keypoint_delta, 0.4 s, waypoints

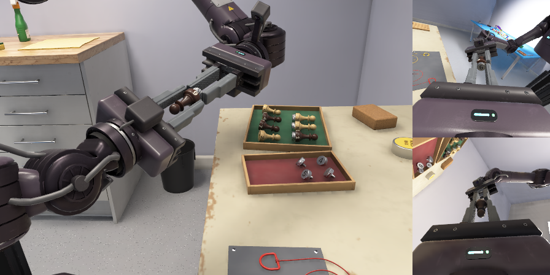R -37 158 463, 61 -13 78, -71 -54 46, 26. L -16 153 488, -61 16 -77, -78 -24 57, 19. Camera 350, -2 43 90, 100 5 0

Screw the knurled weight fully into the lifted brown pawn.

R503502499472491521519504486 L500499500507520498493483501
